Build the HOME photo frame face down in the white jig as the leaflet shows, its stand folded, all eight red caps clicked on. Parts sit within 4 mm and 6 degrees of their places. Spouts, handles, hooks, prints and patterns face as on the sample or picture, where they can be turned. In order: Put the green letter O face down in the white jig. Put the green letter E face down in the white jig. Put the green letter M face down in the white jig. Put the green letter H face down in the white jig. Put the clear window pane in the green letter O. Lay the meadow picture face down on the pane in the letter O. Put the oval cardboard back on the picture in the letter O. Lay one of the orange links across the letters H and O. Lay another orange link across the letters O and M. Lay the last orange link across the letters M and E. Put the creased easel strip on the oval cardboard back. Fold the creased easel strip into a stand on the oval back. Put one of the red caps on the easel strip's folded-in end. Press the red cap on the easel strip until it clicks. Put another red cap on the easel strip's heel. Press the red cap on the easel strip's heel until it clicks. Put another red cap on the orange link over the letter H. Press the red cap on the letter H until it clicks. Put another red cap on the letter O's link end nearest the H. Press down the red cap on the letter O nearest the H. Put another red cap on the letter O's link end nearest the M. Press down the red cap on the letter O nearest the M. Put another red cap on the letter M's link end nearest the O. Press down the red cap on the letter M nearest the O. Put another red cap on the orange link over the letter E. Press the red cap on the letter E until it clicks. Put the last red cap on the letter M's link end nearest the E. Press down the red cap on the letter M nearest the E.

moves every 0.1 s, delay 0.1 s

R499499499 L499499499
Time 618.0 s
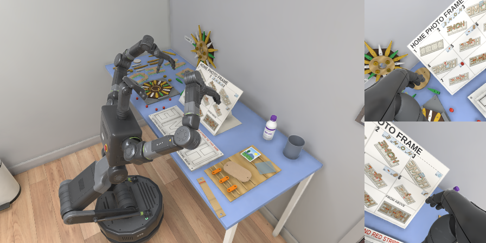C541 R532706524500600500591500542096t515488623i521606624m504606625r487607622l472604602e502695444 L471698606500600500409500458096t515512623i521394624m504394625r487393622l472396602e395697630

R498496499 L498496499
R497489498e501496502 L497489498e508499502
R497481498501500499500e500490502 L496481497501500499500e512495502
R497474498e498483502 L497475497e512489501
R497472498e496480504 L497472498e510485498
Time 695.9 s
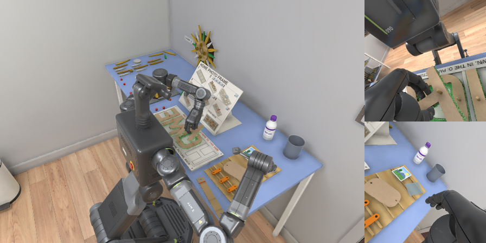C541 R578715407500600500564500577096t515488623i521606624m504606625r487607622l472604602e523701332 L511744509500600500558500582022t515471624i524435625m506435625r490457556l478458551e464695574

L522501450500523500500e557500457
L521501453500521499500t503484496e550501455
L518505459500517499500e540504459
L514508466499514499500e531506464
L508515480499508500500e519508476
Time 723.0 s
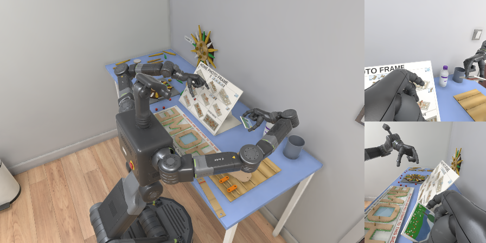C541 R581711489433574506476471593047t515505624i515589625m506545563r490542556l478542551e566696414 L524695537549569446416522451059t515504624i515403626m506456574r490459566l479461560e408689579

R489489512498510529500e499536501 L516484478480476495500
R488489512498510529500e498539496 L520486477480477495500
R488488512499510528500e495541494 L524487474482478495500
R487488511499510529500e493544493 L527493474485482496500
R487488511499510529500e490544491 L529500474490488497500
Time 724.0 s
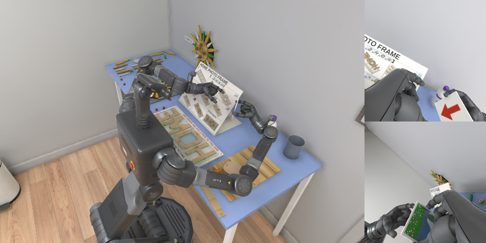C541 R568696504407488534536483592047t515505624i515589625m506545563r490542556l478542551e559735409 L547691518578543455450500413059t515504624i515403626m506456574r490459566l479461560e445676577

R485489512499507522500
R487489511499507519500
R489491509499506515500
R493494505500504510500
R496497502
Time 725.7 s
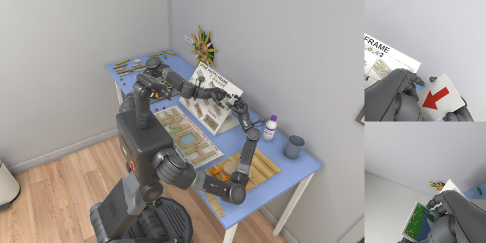C541 R562690510422457545550500587047t515505624i515589625m506545563r490542556l478542551e553746405 L556695513577543454449500414059t515504624i515403626m506456574r490459566l479461560e457677574

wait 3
L499499499t500497500i500502500
Rt499512500i501488500r500501500 Lt500492500i500508500
Lt500498500i500501500
Lt500494501i500505501m500500499r500500499l500500499
Lt500497500i500503500m500500501r499500500
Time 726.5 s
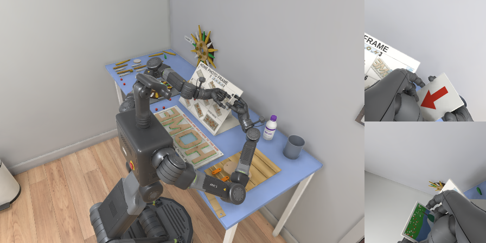C541 R562690510422457545550500587047t514505624i515588625m506545563r490543556l478542551e553746405 L557696513578543454449500414051t515498624i515408626m506456574r490459566l479461560e458677573

Li500503500
Lt500502499i500496499m500500501
Rt502512500 Lt500499500i500502500m500500499
Lt500492500i500509500m500500497r500500498l500500498
Lt500487500i500513500m500500497r500500497l501500497
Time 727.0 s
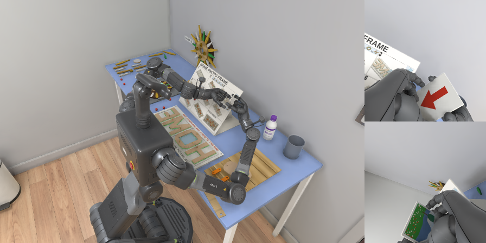C541 R562690510422457545550500587047t514505624i515588625m506545563r490543556l478542551e553746405 L557696513577543454449500414050t515497624i515407625m506456575r490460566l479461559e458677573

Lm500500497
Lt500487500i501513500m500500497r500500497l501499498
Lm500500497r500500497l501500498
Lm500500497l500500498
Lm500500497r500499497l500500498
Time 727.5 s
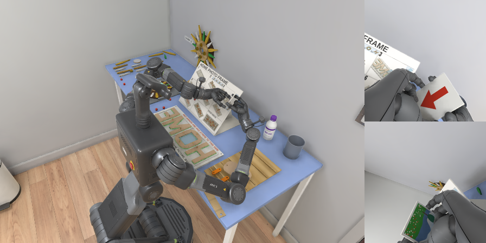C541 R562690510422457545550500587047t515504624i515588625m506545563r490543556l478542551e553746405 L557696513577543454449500414046t515495624i515410625m506456569r490460561l479460555e458677573

hold
Lm500500497r500499497l500499498
hold
Lm500500497r500499498l500499498
hold
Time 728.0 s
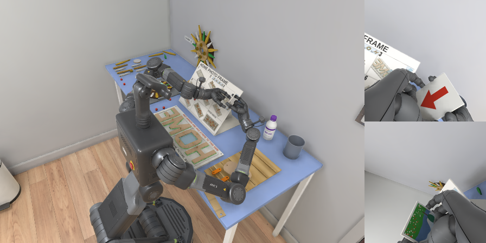C541 R562690510422457545550500587047t515504624i515588625m506545563r490543556l478542551e553746405 L557696513577543454449500414046t515495624i515410625m506456564r490459557l478459552e458677573

Rt500506500i500494500 Lm500499498r500499499l500499499
Rt501500500i500499500
Rt500499500i500501500
Rt500499500i500502500
Rt500498500i500502500
Rt500498500i500503500
Rt500492500i500508500m500499504r500498504l500498503
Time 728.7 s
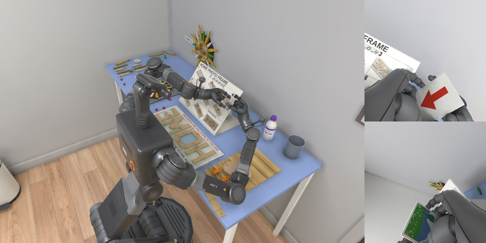C541 R562690510422457545550500587052t515502624i515591625m506545563r490543556l478542551e553746405 L557696513577543454449500414047t515495624i515410625m506455562r490458556l478458551e458677573

Rt500494500m500498507r500499503l500499503
Rm500498507r500498507l500499503
Rm500500506l501498504
Rm500501504r500500504
Rm500501503r500500502l501499503
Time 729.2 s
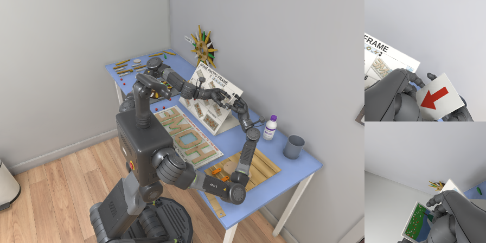C541 R562690510422457545550500587061t515495624i515599625m506543572r490540563l478539556e553746405 L557696513577543454449500414047t515495624i515410625m506455562r490458556l478458551e458677573

R502501497r500500502 L495497502
R509504494m500500501l500500502 L488494506
R516509489499500500500 L480491509501502499500
R522512484499500499500 L472490512504505499500
R524514476497500495500 L469494510508511499500e455502512
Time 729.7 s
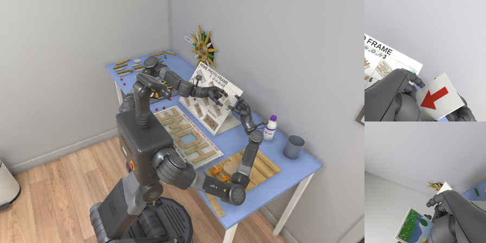C541 R566693507422458545550500587061t515495624i515599625m506543574r490541566l478539559e553746404 L552694515577543453448501415047t515495624i515410625m506455562r490458556l478458551e453677575

R523514467493500487500 L471499507513517499500
R518512461489500481500 L476504502516522500500
R511509459487500477500 L480506499518524500500
R504507462486499475500e510470466 L482507497518525500500
R500505464485499474500e508468467 L484507497519525500500
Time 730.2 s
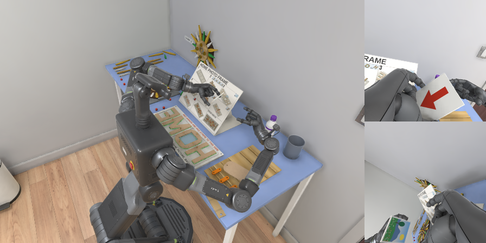C541 R575700491414488550550500586061t515495624i515599625m506543574r490541566l478539559e556739393 L539695517560556443423520439047t515495624i515410625m506455562r490458556l478458551e432680580

R499503467485500474500e505470470 L485507497519525500500
R498503469486500475500e503473474 L486506497518524500500
R498503470486500475500 L486506497518524500500
R497503471486499476500 L486505496518524500500
R496503471486499476500 L486506496518524500500
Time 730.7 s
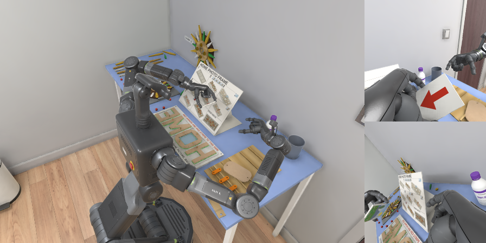C541 R575705474420537547550500586061t515495624i515599625m506543574r490541566l478539559e558725378 L531700516535574443407532483047t515495624i515411625m506455562r490458556l478458551e423678579

R496504471486500475500 L485507495518525500500
R496503471486500474500 L485507495518525500500
R496504470485500474500 L484507494519526500500
R496505470485500475500 L484507494519526500500
R495505470485500475500 L484507494518525500500
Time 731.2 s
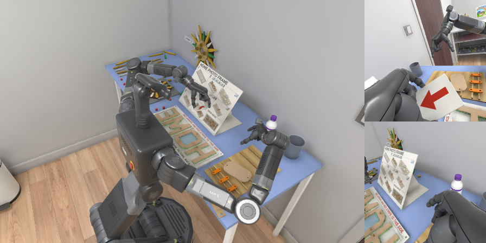C541 R575709459446578532550500586061t515495624i515599625m506543574r490541566l478539559e556715367 L523704514514590459410529533047t515495624i515411625m506455562r490458556l478458551e427681580

R495506469485499475500 L484509494518525500500t502487500r500499499e515494498
R495506470486499476500 L483511494518525500500
R496506472487500478500 L482517494518525500500
R496505475489500480500 L481527494518524500500
R496505478491500484500 L483539495516521500500
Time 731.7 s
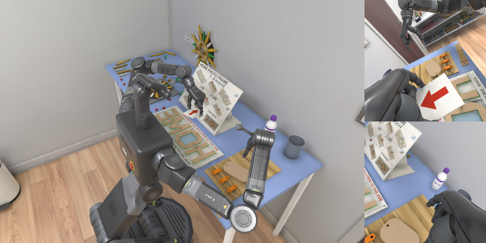C541 R574713443483598510550500586061t515495624i515599625m506543574r490541566l478539559e550708356 L514711512501599486434511575047t516495624i515411625m506455562r490457556l478458551e434679580

R496505482492499487500 L488549497511515500500e508510502
R497503487494500491500 L493555498506508500500e505514503
R499501494497500495500 L496556500e503518503
Re498497498 L498552500e502520502
L500546501e502519503
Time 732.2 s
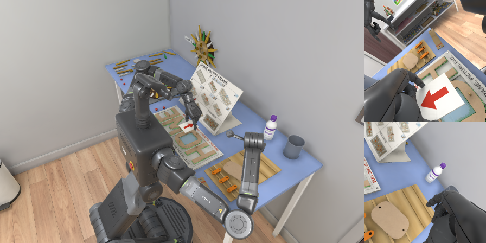C541 R574715436500600500550500587061t515495624i515599625m506543574r490541566l478539559e545705349 L510737511500600500449500586047t516495624i515411625m506455562r490457556l478458551e439685581

R499498500 L500537500e503516502
L499531500t499487500e503512501
R499499500 L499522500
L499511501
hold
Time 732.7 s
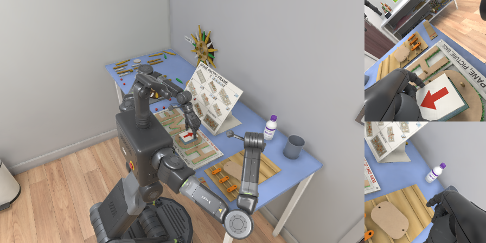C541 R574715436500600501550500587061t515495624i515599625m506543574r490541566l478539559e545704349 L510754511500600500449500586047t515495624i515411625m506455562r490457556l478458551e440692581

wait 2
L500499500
hold
R499499501
R499499502
L499499500
hold
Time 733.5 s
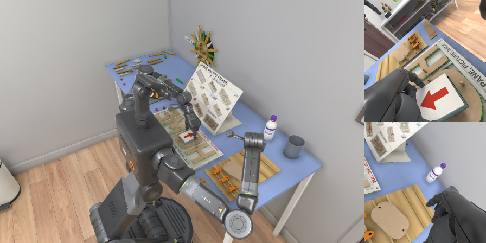C541 R574715436500600501550500587061t515495624i515599625m506543574r490541566l478539559e545705349 L510754511500600500449500586047t515495624i515411625m506455562r490457556l478458551e440693581

R499499500 Lt502487500
hold
L499500501501500498500
L499501501502500495500
L499502501503500493500
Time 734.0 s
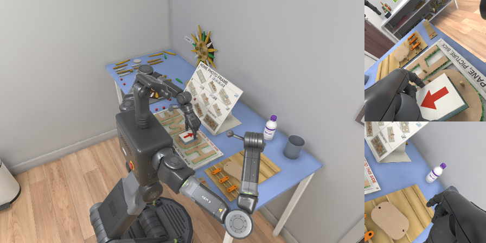C541 R574715436500600501550500587061t515495624i515599625m506543574r490541566l478539559e545705349 L510754511501600500449500586047t516495625i515411625m506455562r490457556l478458551e440693581

L499502501504499491500
L498503500503499492500
L498506499
L497507499
L496505498
